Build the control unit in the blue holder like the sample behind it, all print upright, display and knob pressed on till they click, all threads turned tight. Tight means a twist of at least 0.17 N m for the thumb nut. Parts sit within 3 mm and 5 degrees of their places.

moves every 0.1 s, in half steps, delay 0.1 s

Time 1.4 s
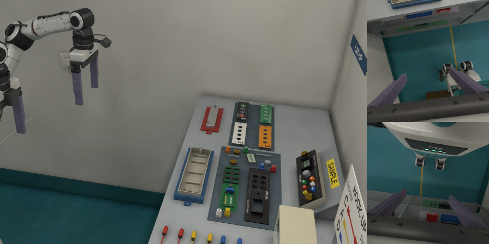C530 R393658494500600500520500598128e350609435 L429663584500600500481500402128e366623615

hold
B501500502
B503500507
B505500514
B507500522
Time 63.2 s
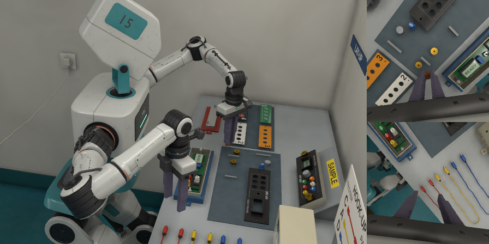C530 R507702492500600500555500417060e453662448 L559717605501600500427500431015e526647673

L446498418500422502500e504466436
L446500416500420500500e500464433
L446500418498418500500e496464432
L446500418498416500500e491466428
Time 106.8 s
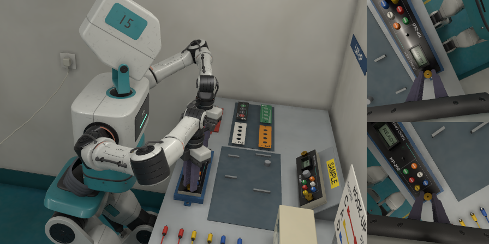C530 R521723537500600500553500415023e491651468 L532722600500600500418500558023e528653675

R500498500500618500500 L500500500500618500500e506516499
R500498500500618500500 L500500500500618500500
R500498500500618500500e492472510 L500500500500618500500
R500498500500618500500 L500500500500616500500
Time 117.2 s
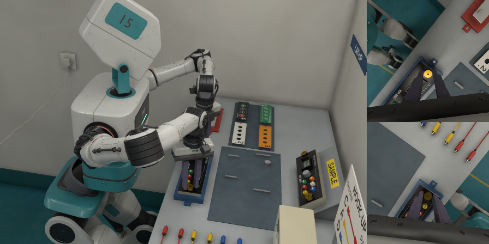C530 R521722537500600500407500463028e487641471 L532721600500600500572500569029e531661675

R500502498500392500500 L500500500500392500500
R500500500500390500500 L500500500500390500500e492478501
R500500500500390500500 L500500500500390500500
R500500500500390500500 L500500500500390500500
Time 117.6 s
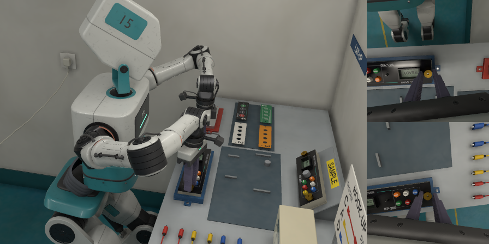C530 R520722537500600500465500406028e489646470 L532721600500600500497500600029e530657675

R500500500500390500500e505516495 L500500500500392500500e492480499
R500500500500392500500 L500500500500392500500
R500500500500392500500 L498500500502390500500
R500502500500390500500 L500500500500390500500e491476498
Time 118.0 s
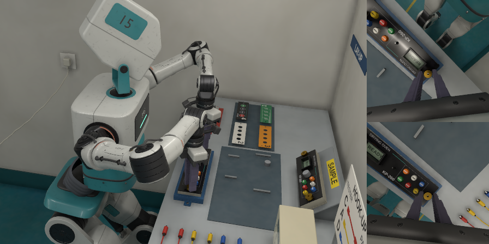C530 R521722537500600500546500411028e491651468 L532721600500600500424500566029e528653675

R500500500500390500500 L500498500500392500500
R500500500500392500500e504512497 L500500500500392500500
R500500500500392500500 L500502500500390500500
R500500500500390500500 L500500500500390500500e489474496
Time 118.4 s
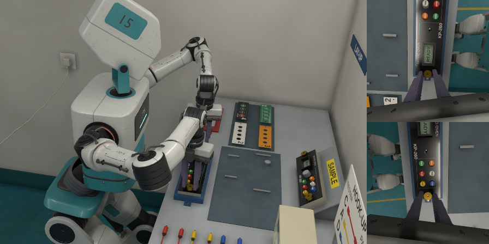C530 R521722537500600500597500474028e492655468 L532721600500600500401500488029e526649675

R500500500500390500500 L500498500500392500500
R500500500500392500500 L500498500500392500500
R500500500498392500500 L500500500500390500500e486474492
R500500500498390500500e506512501 L500500500500390500500
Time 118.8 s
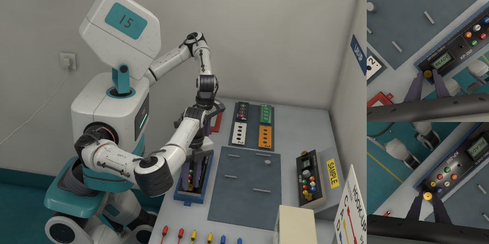C530 R521722537500600500584500554028e494659467 L532721600500600500442500419029e524644674

R498500500500390500500 L500500500500392500500
R500500500500390500500 L500500500500392500500
R500502500500390500500e504514501 L500500500500390500500e484472489
R500500500500392500500 L500500500500390500500
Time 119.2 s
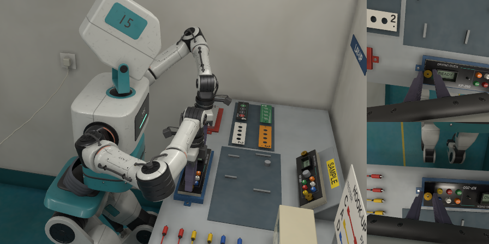C530 R520722537500600500516500599028e495663467 L532721600500600500521500402029e521638673

R500500500500392500500 L500500500500392500500e481470487
R500502500500390500500 L500500500500392500500
R500502500500390500500e504512501 L500502500500390500500
R500502500500416498500 L500502500500416500500
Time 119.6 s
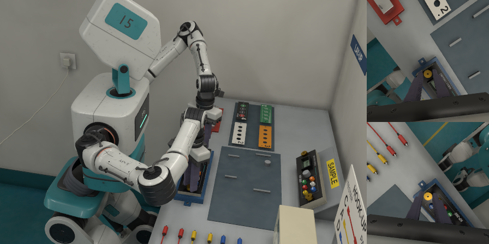C530 R520722537500600500438499579028e496666467 L532721600500600500587500450029e517631670

R500502500500460498500 L500500500500460500500
R500500500
hold
hold
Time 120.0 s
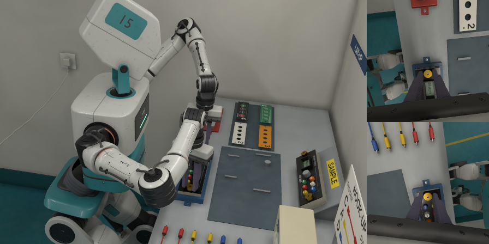C530 R520723537500600500413500549028e496667467 L532722600500600500599500487029e515628668

R500500500498500500493 L500500500500500500493
hold
hold
hold
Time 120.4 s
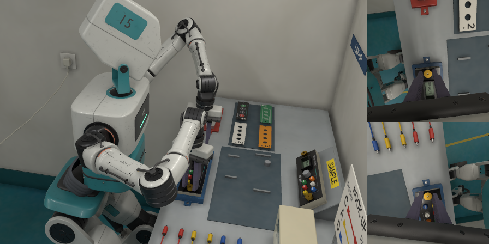C530 R520722537500600500413500549028e497667467 L532722600500600500599500487029e515628668

hold
hold
R500500500502528500500 L500500500500528500497
R500500500502574500500 L500500500500576500500e512518510
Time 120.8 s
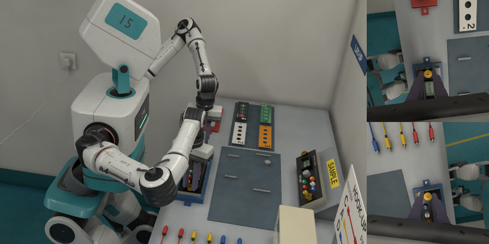C530 R520722537500600500414500552024e497667467 L532722600500600500599500484024e515628668

R500500500500606502500 L500500500500606500500
R500500500500616502500e496482501 L500500500500616500500
R500500500500618500500 L500500500498618500500
R500500500500618500500 L500500500498618500500e515530514
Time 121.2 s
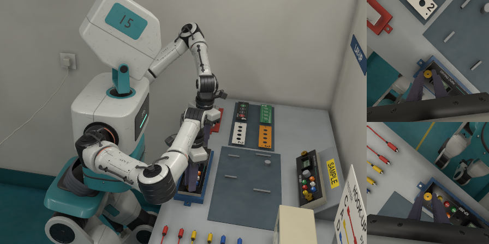C530 R520722537500600500476500597024e496665467 L532722600500600501558500418024e519634671

R500500500500618500500 L500502500500618500500
R500500500500618500500e494480499 L500500500502618500500
R500500500500618500500 L500500500500616502500
R500500500500618500500 L500500500500616502500e513526506
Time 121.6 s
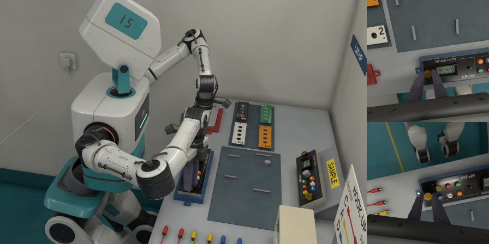C530 R520723537500600500561500579024e495661467 L532722600500600500472500404023e522640673

R500500500500618500500 L500500500500618500500
R500500498500618500500e492480499 L500500500500618500500e511524504
R500500498500618500500 L500500498500618500500
R500500498500618500500 L500500498500618500500e511524502
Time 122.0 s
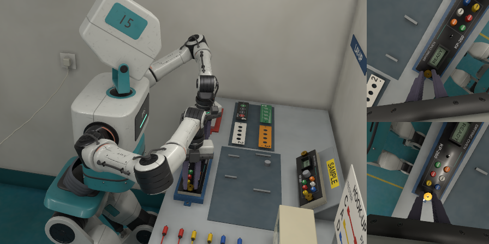C530 R521723537500600500600500501024e493657467 L532722600500600500408500461023e525646675

R500500500500618500500 L500500500500618500500
R500500500500618500500e491476504 L500500500500618500500e509522502
R500500500500618500500 L500500500500618502500
R500500500500618500500 L500500498500618502500e509520502
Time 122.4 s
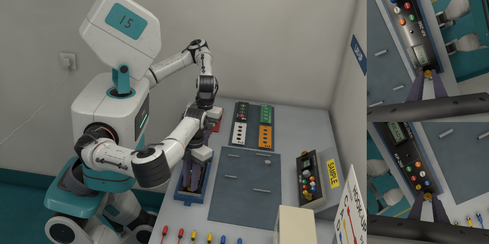C530 R521723537500600500563500423024e492653468 L532722600500600501412500548023e527652675

R500500500500616500500 L500500498498618500500
R500500500500616500500e491474506 L500500498498618500500e505518503
R500498500500618500500 L500500500500618500500
R500498500500618500500 L500500500500618500500
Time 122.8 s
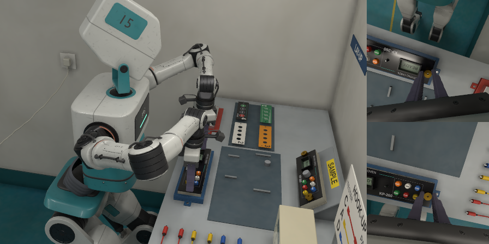C530 R521723537500600500480500402024e490648469 L532722600500600500483500599023e529656675

R500498500500618500500 L500500500500618500500e506518499
R500498500498618500500 L500500500500616500500
R500498500498618500500e490470512 L500500500500618500500e504516499
R500498500500618500500 L500500500500618502500
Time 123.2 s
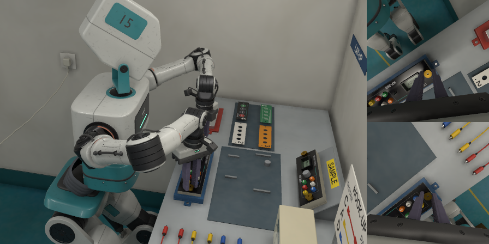C530 R520723537500600500411500455023e488643470 L532722600500600500566499575023e531661675

R500498500500590500500 L500500500500590502500
R500498500500544500500 L500502500500544500500
hold
hold
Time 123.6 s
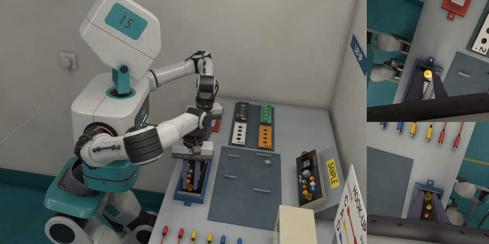C530 R520723537500600500400500507023e486639472 L532722600500600500595499531023e532664674

hold
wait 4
R500496500500500500505 L500500500500500500506
R500494500500494500500 L498498500500492500500
R500494500500470500500 L498498500500452500500e496486503
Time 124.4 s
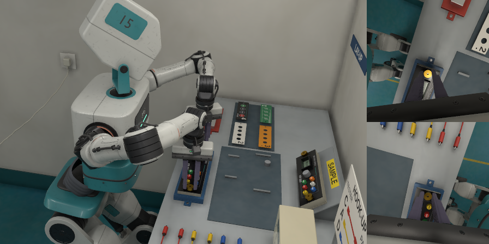C530 R520722537500600500400500506023e486639472 L532722600500600500595500532023e532664675

R500496500500446500500 L500498500500410500500
R500498500500434500500 L500500500500392500500
R500502500500430500500 L500500500500388500500e494482501
R500502500500432500500 L500500500500386500500
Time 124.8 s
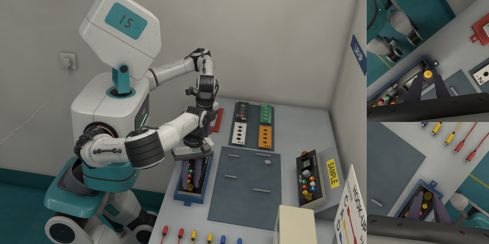C530 R521722537500600500406500465028e487641471 L532722600500600501555500584029e531661675

R500500498500432500500e504510497 L500500500500386500500e492478503
R500500500500432500500 L500500500500388500500
R500500500500432500500 L500498500500388498500
R498500500500430500500 L500500500500386500500e492478499
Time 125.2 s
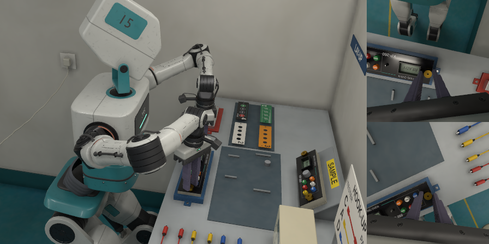C530 R521722537500600500436500423028e488644470 L532721600500600500472500596029e529657675

R500500500500430500500 L500500500500386500500
R500500500500432500500 L500500500500388500500
R500500500500432500500 L500500500500388500500e491478498
R500500500500432500500 L500500500500388500500
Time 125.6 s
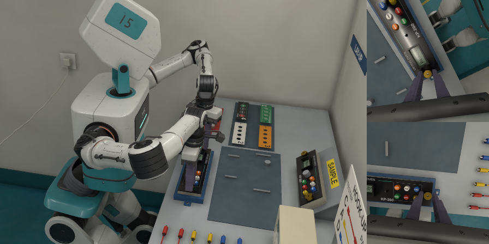C530 R521722537500600500484500401028e490648469 L532722600500600500409500541029e528653675

R500502500500432500500e502508498 L500500500500388500500
R500500500500432500500 L500500500500386500500e489474496
R500500500500432500500 L500498500500386500500
R500500500500430500500 L500500500500388500500
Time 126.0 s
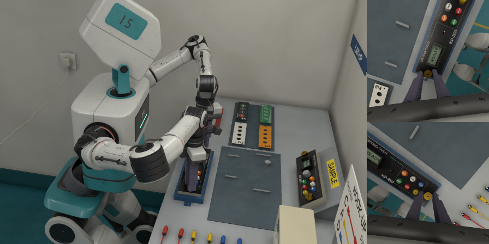C530 R521722537500600500535500406028e491650469 L532721600500600500409500457029e525647675

R500500500500430500500 L500502500500388500500e489474494
R500500500500432500500 L500500500500388500500
R500500500500432500500 L500498500500386500500e486472492
R500500500500432500500 L500500500500386500500
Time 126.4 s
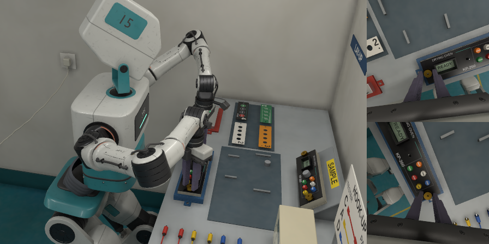C530 R520722537500600500578500437028e492653468 L532722600500600500473500404029e523642674

R500500500500432500500 L500500500500388500500e484472491
R500500500500432500500 L500500500500388500500
R500500500500430500500e502508498 L500500500500388500500e482470489
R500502500500430500500 L500502500500388500500
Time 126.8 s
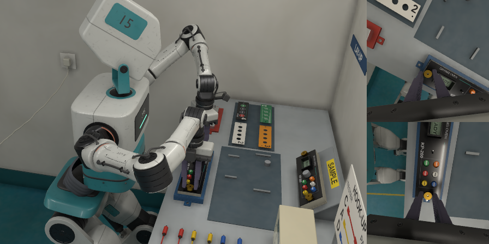C530 R521722537500600500599500485028e493656468 L532722600500600501555500417029e520636672

R500504500500436500500 L500502500500394500500
R500502500500462500500 L500500500500434500500e486480492
R500500500500488500500 L500500500
R500500500500498500500
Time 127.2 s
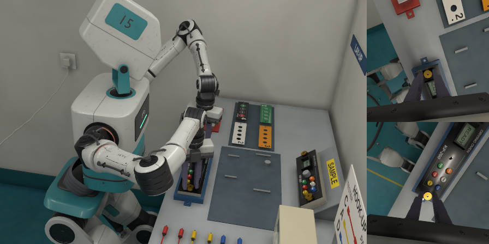C530 R521722537500600500598500522028e493658467 L532722600500600501593500464029e516630669

L500502500500500500500
R500500500 L500500500
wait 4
R500502500
hold
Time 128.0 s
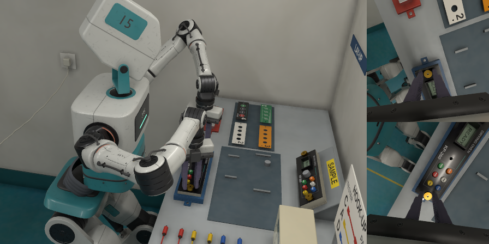C530 R521722537500600500598500522028e493658467 L532722600500600501593500464029e516630669

hold
hold
R500500500500500500493 L500500500500500500493
hold
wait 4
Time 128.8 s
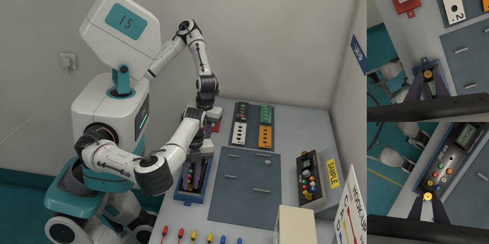C530 R520722537500600500598500522024e493658467 L532722600500600501593500464029e516630669

hold
hold
R500500500500524500500 L500500500500524500500
R500500500500568500500e496486501 L500500500498568500500
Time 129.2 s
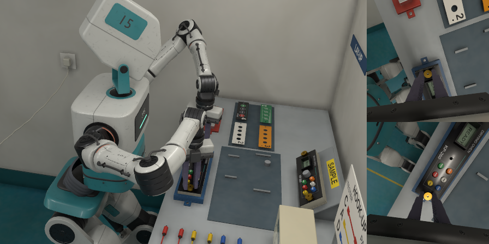C530 R521722537500600500598500522024e493658467 L532722600500600501593500464023e516630669

R500500500500596500500 L500500500498596500500
R500500500500604500500 L500500500500604500500e516526511
R500500500500606500500 L500500500500606500500
R500500500500606500500e492478503 L500500500500606500500
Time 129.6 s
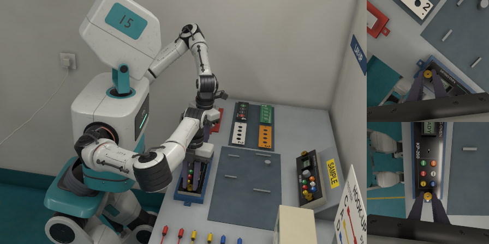C530 R520723537500600500592500460023e493655468 L532722600500600500554500416023e519635672

R500500500500606500500 L500500500500606500500
R500500500500606500500 L500500500500606500500e513524506
R500500500500606500500 L500500500500606500500
R500500500500606500500 L500500500500606500500e511522504
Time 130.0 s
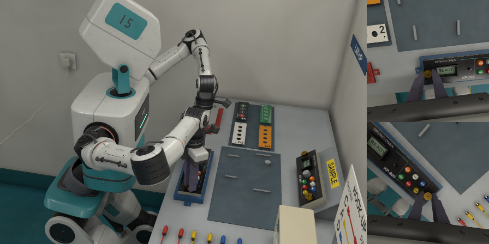C530 R520723537500600500534500406023e491651468 L532722600500600500476500403023e523641674

R500500500500606500500 L500500500500606502500
R500500500500606500500e489474506 L500500500500606502500
R500500500500582500500 L500500500500582500500
R500498500500540500500 L500500500500538498500
